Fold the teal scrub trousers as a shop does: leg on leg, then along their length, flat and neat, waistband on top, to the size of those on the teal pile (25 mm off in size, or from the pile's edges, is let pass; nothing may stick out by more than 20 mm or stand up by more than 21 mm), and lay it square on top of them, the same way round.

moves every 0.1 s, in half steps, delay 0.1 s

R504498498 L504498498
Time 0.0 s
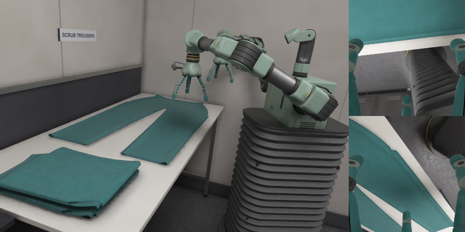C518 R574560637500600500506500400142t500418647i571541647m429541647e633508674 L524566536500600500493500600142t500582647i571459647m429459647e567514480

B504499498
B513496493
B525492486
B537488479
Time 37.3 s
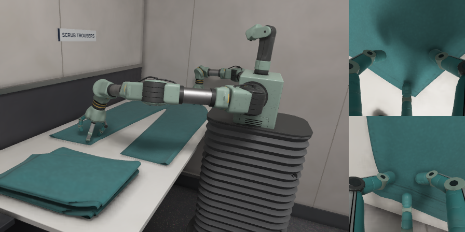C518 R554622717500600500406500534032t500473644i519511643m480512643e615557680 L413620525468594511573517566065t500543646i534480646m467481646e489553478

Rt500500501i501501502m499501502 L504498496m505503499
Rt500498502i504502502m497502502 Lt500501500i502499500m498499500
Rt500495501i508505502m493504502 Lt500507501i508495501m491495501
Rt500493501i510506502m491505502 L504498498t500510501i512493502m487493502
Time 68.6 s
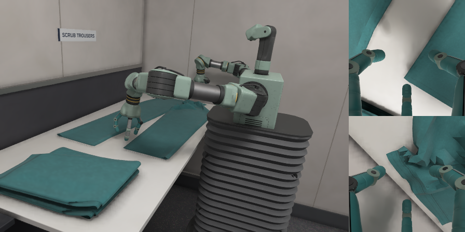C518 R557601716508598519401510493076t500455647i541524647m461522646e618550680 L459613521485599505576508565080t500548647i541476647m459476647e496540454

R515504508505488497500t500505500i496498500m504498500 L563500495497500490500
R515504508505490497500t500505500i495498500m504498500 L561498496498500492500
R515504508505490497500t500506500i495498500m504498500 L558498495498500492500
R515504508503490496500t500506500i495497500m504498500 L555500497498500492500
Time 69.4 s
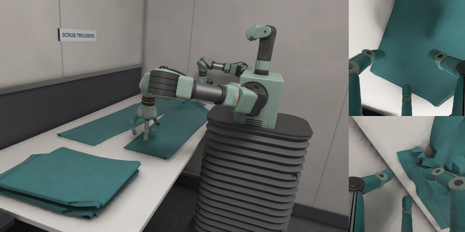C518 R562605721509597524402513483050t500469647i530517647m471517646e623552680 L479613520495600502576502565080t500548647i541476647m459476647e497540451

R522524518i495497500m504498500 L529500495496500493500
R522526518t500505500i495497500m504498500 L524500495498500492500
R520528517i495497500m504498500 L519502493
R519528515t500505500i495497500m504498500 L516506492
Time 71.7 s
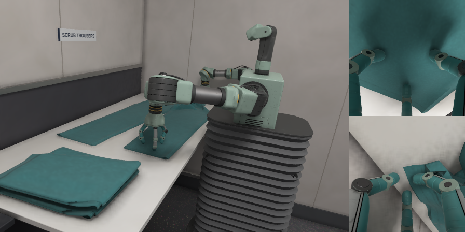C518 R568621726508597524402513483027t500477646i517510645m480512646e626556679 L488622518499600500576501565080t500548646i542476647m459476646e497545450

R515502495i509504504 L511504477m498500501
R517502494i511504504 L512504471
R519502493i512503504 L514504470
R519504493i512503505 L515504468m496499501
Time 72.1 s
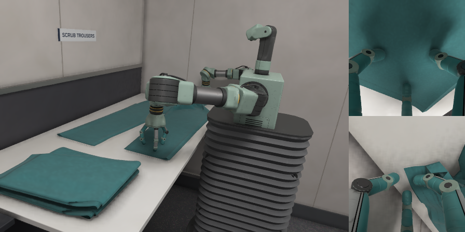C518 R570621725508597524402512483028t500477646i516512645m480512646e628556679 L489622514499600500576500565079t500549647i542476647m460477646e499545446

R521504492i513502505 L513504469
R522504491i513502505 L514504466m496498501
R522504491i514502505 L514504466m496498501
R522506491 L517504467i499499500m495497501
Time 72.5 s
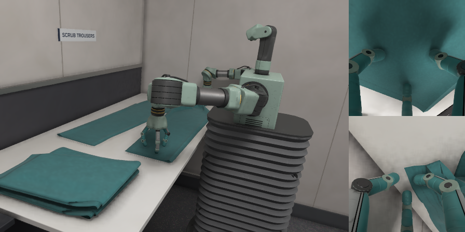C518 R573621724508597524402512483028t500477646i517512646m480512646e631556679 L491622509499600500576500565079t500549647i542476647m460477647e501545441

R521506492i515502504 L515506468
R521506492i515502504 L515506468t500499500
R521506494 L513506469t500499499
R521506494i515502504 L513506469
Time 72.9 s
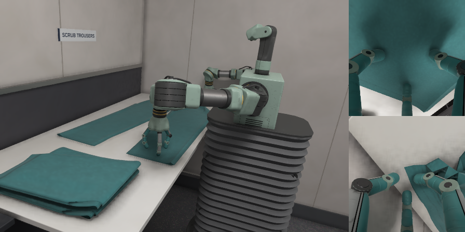C518 R575621723508597524402512483029t500477646i518512646m480512646e634556678 L493622505499600500576500565079t500548647i542476647m460477647e504545436

R519506493i515502504 L512506471m494497500
R517506494i515502504 L512504474
R515506495i515502504 L510504479i499500500m494496501
L508504485m494496501
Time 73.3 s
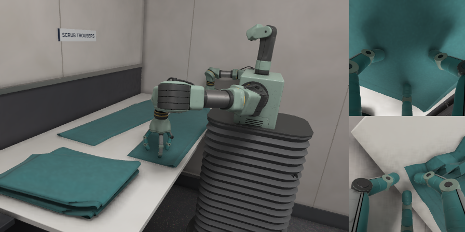C518 R578621722508597524402512483029t500477646i519511646m480512646e636556678 L495622500499600500576501565079t500547646i542476647m459477646e507546433

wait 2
Ri514503504 Lm494496501
Lt500501501i498500500
hold
Lm494495501
hold
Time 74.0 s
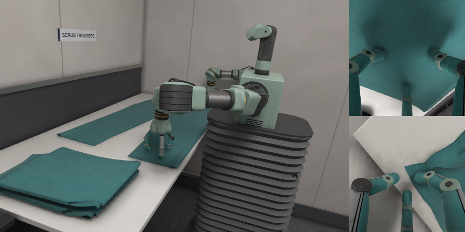C518 R578621722508597524402512483030t500477646i520511646m480512646e637556678 L495622499499600500576500565079t500547647i541476647m459476647e507546432

L503502496
R506498499 L501492497t500502500
R505488497 L499480498
R504480498 L496470500
R502478499i510503503 L492466502t500500499i501500500m501501500
R500480500i504502501 L488470504t500499500m504503499
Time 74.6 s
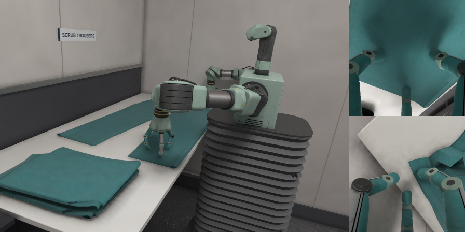C518 R579618722509597524402513483038t500477646i532514650m480512646e637556678 L494617500500600500576500565084t500549646i541476647m454473647e508544432

R497482499i498501499 L486476503m505504499
R495486498i490498497 L479484506502500504500
R493492499i489498497 L470488506502500508500
R491494500i491498497 L459492512503500510500
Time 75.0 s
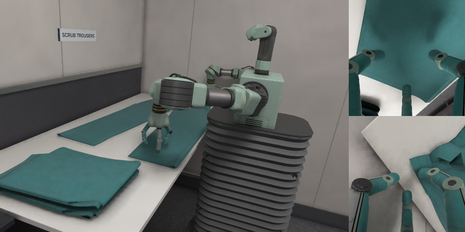C518 R578616723509597524402513483033t500477647i525513648m480512646e636556678 L491615501498600501576501565080t500548647i541476647m458476647e507542433

R489496501 L446494513504500512500
R487496502 L431496519505500511500
R486498503 L420496522505500511500e481492530
R484498504 L410494525504500512500e477492538
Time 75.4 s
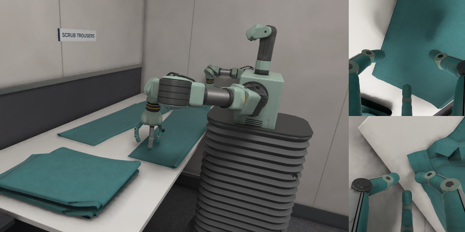C518 R575616723509597524402513483030t500477647i521512646m480512646e634556678 L480614504492600503576504565080t500548647i541476647m458476647e505542436

R483496502 L403494526504500512500
R483496502 L397494527504500512500
R481496503 L394496529504500512500
R482496504e473490504 L390496531504500513500e479506539
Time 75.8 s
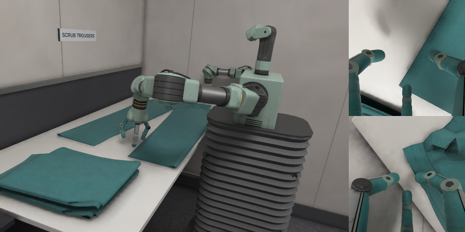C518 R572616724509597524402513483030t500477647i521512646m480512646e631556679 L462614509486599505576507565080t500548647i541476647m458476647e501541444

R482496504 L390496531504500513500
R484494504 L392496530504500513500
R485496501 L396496530504500512500
R487496500 L403496526504500512500
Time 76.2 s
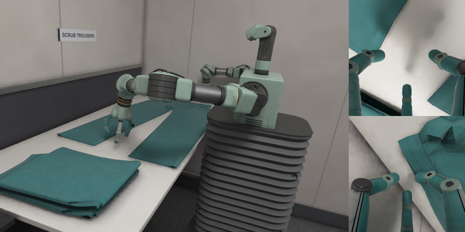C518 R569616725509597524402513483030t500477647i521512646m480512646e627554679 L442613515479598507575511565080t500548647i541476647m458476647e496543454

R487496502 L411496524504500513500
R491496500 L420498520504500513500
R494496501 L431498519504500513500
R496498500 L445496514505498511500
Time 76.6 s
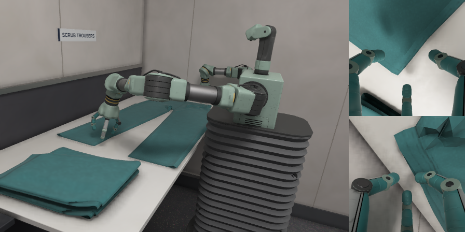C518 R567616726509597524402513483030t500477647i521512646m480512646e625554680 L426613520472595510574515566080t500548647i541476647m458476647e492546463

R497500499 L459498512504500512500
R499506498 L471502505
R498508496 L480508505501500506500
R498512496 L486516503
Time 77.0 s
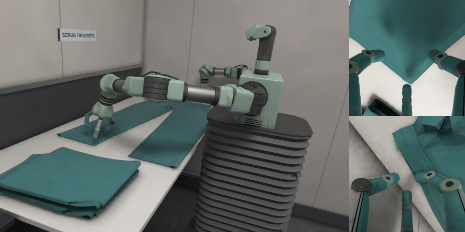C518 R566618726509597524402513483030t500477647i521512646m480512646e624555680 L421614521468594511573517566080t500548647i541476647m458476647e491547467

R499514498 L490526503
R499518498 L492532502
R499516498 L496532500
R501510497 L497522495
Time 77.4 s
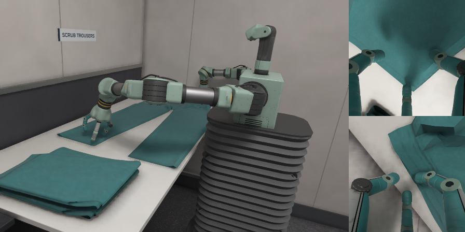C518 R566621726509597524402513483029t500477647i519511645m480512646e624555680 L419619522468594511573517566080t500548647i541476647m458476647e491551469

L497510490
Ri502501502 L497504486
L496504484500500500500
Ri504502503 L497504481
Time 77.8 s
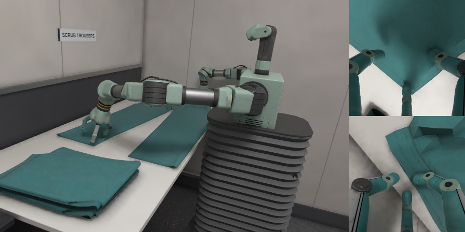C518 R566621726508597524402513483027t500477647i517510645m480512646e623555680 L418620521467594512573517566080t500548647i541476647m459476646e491552469

R502502499 L497504481
Ri505503503 Lm498499501
Ri506504503
Ri507504504
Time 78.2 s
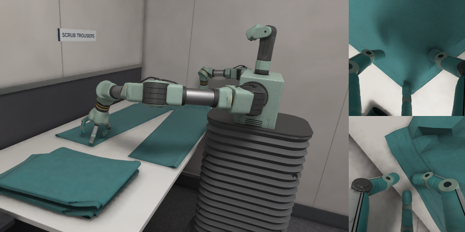C518 R566621726508597524402513483027t500477647i517509646m480512646e623555680 L418620519467594512573517566079t500549647i541476647m460476647e491552468

hold
Ri508505504 Lm497499500
hold
R508504498i509506504 L503504496
R512504496 L504504496t500499499m496499500
R515504495i510507504 L507504496
R517504494 L509504496500502500500
R520504495i512504505 L512502496t500499500
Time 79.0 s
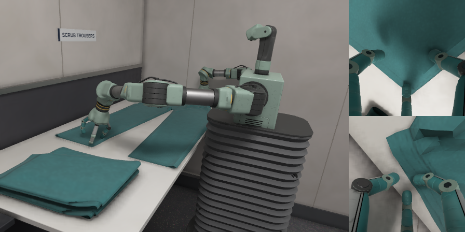C518 R567621725508597524402512483028t500477647i516513646m480512646e625556680 L418620519467594512573517566080t500548646i541476647m459475646e491552468

R521504494i513503505 L512502496
R525504492i514503505 L512502496t500500501m496500501
R525506492i515502504 L513502498
R527506491i515501504 L514502497500502500500m496501501
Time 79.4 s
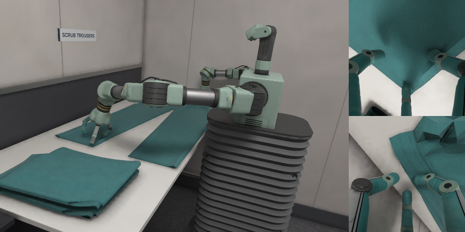C518 R569621724508597524402512483029t500477647i517514646m480512646e628556679 L419620519467594512574517566080t500547646i541476647m459475646e491552466

R527506491i515501504 L514504497
R529506490i516500504 L515504499t500501500
R529508490 L515504499t500502500m496502500
R531508491i515499503 L515504499
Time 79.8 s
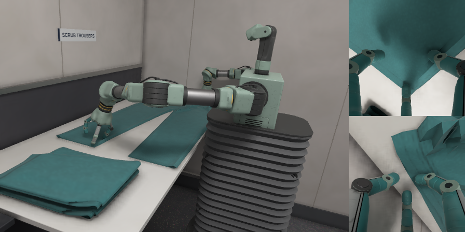C518 R573620723508597524402512483030t500477647i519513647m480512646e632556679 L422620519467594512574518565080t500547647i541476647m458474647e492551465

R531508491i515499503 L515504499499502498500m496503500
R531508491 L517504498t500502500
R531508491i514499503 L517504498
R531508491 L517504498502502499500
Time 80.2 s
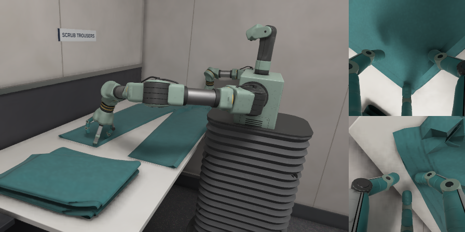C518 R577620722508597524402512483030t500477647i521512647m480512646e636556678 L423620519468594512575518564080t500548646i541476647m458476646e492551463

R531508491 L515504499m498502501
Ri513500504 Lt500502501
R516508496
Ri512500504
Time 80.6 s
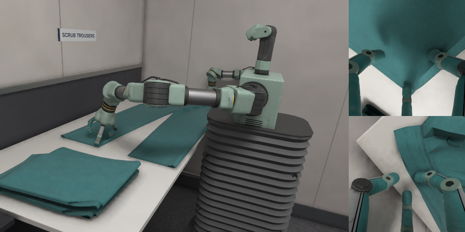C518 R580620721508597524402512483030t500477647i522511647m480512646e640557677 L425620519468594513575517563080t500548647i541476647m458476647e492550462

hold
Ri511501503
L505504497t500501500
R511508499 L509504496
R514508497 L513504494t500501499
R516508496i510501503 L516504492m497502500
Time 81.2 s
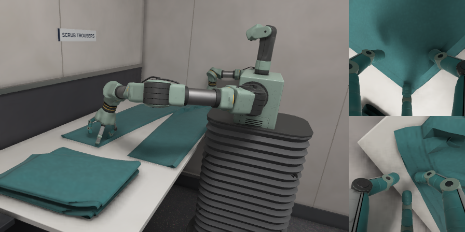C518 R581620720508597524402512483030t500477647i521511647m480512646e640557677 L426620519468594513575517563080t500548647i541476647m459476647e492550461

R518508496 L520504490
R520508495 L521504489500498500500
R520508495 L523504488m496501500
R520508495 L523504488
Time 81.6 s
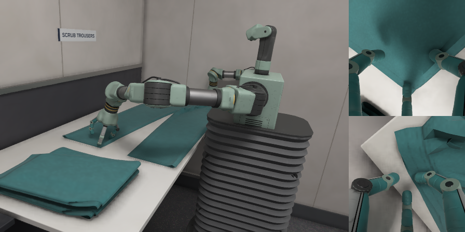C518 R582620720508597524402512483030t500477647i521512647m480512646e642557676 L428620518467594513575518564080t500549646i541476647m459477647e493550459

R520508495 L525504487
R521508494i510500504 L525504487t500500501m496500500
R523508493 L526504485499498498500
R523508493 L528504484t500499501m495500500
